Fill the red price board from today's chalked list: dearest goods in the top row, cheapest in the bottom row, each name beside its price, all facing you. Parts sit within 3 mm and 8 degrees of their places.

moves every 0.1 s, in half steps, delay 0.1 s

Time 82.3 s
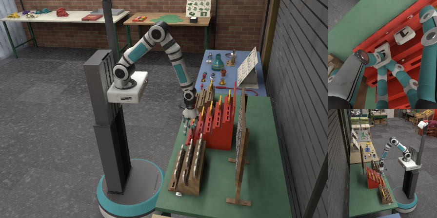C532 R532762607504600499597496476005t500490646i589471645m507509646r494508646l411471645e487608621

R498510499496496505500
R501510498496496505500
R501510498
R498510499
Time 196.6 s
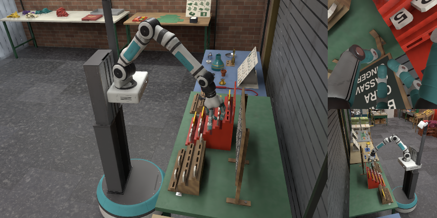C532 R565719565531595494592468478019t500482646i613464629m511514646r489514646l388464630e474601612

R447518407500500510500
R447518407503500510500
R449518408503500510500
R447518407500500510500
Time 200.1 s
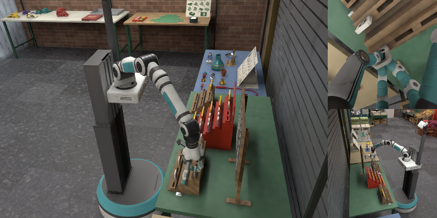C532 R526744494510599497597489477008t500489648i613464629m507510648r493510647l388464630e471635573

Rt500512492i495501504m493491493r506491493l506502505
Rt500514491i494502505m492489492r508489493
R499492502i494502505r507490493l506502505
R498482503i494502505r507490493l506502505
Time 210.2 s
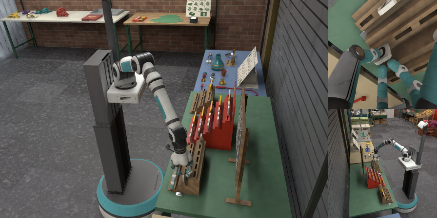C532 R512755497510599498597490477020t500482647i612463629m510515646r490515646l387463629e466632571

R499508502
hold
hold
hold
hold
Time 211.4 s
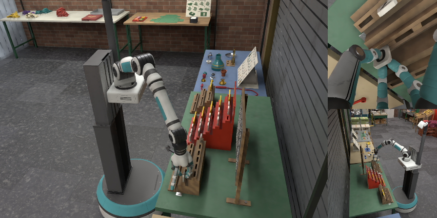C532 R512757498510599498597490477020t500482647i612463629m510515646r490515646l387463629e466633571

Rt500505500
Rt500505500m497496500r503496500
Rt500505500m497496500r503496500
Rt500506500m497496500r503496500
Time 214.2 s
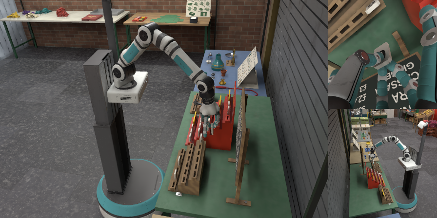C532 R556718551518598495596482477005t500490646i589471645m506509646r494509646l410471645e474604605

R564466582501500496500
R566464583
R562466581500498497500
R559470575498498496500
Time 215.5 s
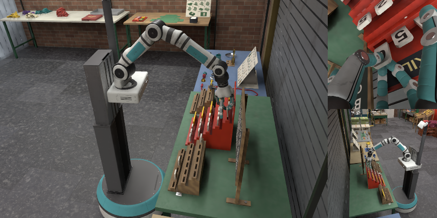C532 R581712582522597495595477478005t500490646i589471645m506509646r494509646l410471645e483605619

R497502498
R497504498
R497508498
R497510498503502500500m492490493
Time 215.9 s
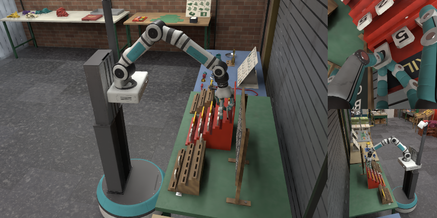C532 R581713582522597495595478478005t500490646i589471645m506509646r494509646l410471645e483605619

R496510499
R497510498
R497510500
R498510499498500499500
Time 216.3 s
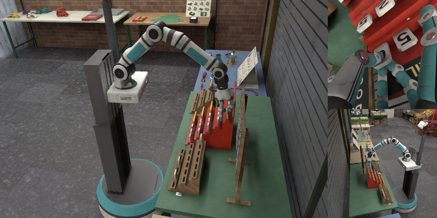C532 R581716581522597496595478477005t500490646i589471645m506509646r494509646l410471645e484606618

R500510500496500492500
R500510500496500485500
R500508500495500479500
R500508497495500479500
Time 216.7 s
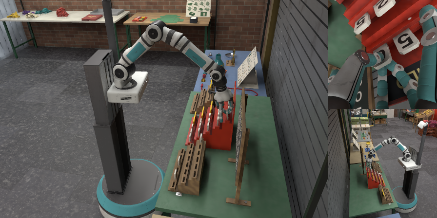C532 R582718581529596494593470477005t500490646i589471645m506509646r494509646l410471645e483606618

R501508498495500479500
R501506498496500482500
R500502500
Rt500511493m492488491r507488492
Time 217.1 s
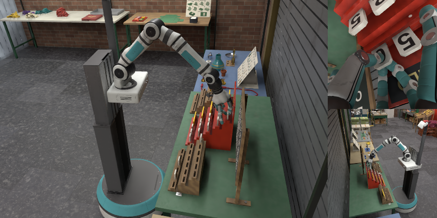C532 R582720581541591491588458478006t500491645i589471645m506510647r493510647l410471645e480603619

hold
hold
Rt500506497m495493496r504493496
Rt500501500m500499500r501499500
Rt500499500m500501500r500501500
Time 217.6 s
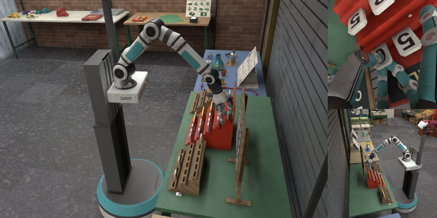C532 R582720581541591491588458479006t500491645i589471645m506510647r493510647l410471645e480603619

Rm500500499
Rt500499500m500500499r499500499
Rt500499500m501500499r499500499
Rt500495500m503503499r497503499
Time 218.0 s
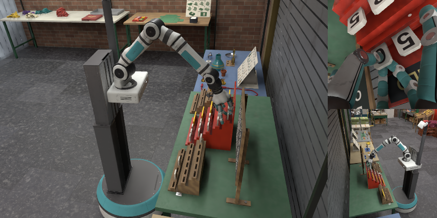C532 R582720581541591491588458479010t500489646i589471645m507512648r492512647l410471645e480603619

Rm503503499r497503499
Rt500495500
Rt500498500i511497494r499501500l490497494
R498492499t500499501i513496492m501500501l484495491
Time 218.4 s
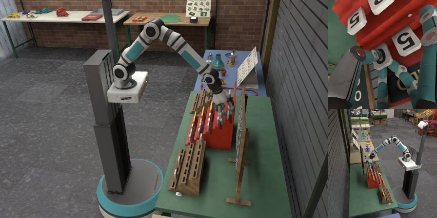C532 R582720581541591491588458479018t500485646i589471645m510515646r490515646l410471645e480603619

R498478499i513496492r500499501
R496466502i508497494
R491458506
R477458518500500503500i504498497l498499498
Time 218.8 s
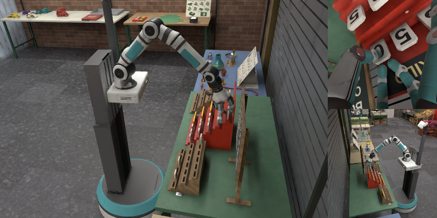C532 R582716581542590491588457478019t500483646i603467637m511515647r489514647l395466636e479602620

R455466541t500499500i506498495l496499496
R435474561500500503500i506498495m500499499l494498495
R424482573501500506500i505498496
R422488576502500507500i504499497l496499497
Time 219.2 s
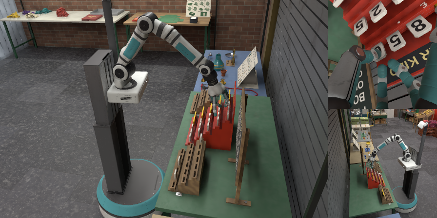C532 R574709589540591491589459478019t500483647i609465633m511515647r489514647l391465633e470595625

R420492575502500507500
R420490575502500507500
R419488577502500507500
R419488577502500507500
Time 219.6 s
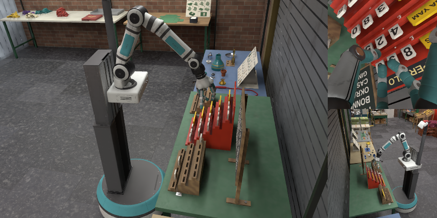C532 R557707606536593492590463478019t500483647i613463629m511514646r489514647l388464630e456587633

R420490575502500507500
R422490572501500506500
R425492569501500506500
R436492560501500506500
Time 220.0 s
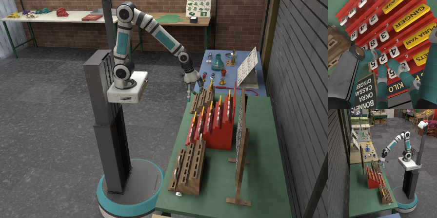C532 R540705622533594492591466478019t500482647i613464629m511514646r490514647l388464630e440583639

R452494545
R470496528
R485498511
hold
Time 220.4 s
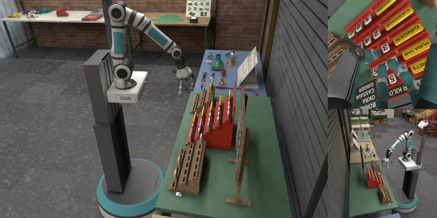C532 R529704632531595492592468477019t500482647i613464629m511514646r490514647l388464630e430582641

R500498497502500501500
hold
hold
hold
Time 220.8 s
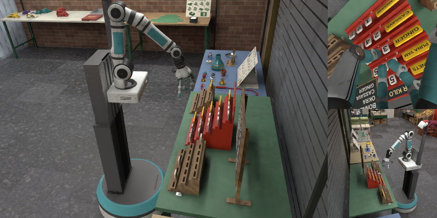C532 R529704633530595492592469477019t500482647i613464629m511514646r490514647l388464630e429582641

hold
R500500497
R499500494
hold
hold
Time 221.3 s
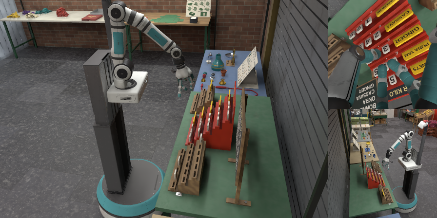C532 R529704632530595492592469477019t500482647i613464629m511514646r490514647l388464630e430582641

hold
hold
R498500499
hold
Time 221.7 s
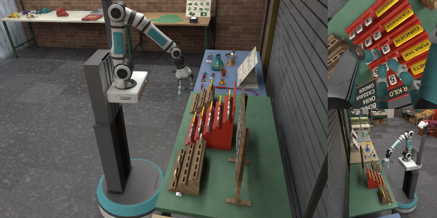C532 R529704632530595492592469477019t500482647i613464629m511514646r490514647l388464630e430582641

hold
hold
hold
hold
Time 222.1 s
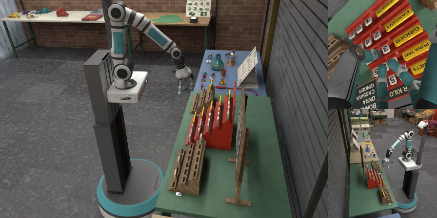C532 R529704632530595492592469477019t500482647i613464629m511514646r490514647l388464630e430582641

done
